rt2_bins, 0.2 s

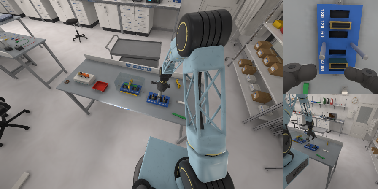R 635 243 158, 4 0 -100, 100 -1 4, 43, tips 0 -34 158, 30 118 163, 0 32 160, -30 122 160. Base. Camera 10 227 963, 56 18 -81, 31 -95 0

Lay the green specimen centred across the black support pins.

0 112 89 126 127 130 122 182 128 128 128 128 130 127 128 128 128 128 128 128 128 128 128
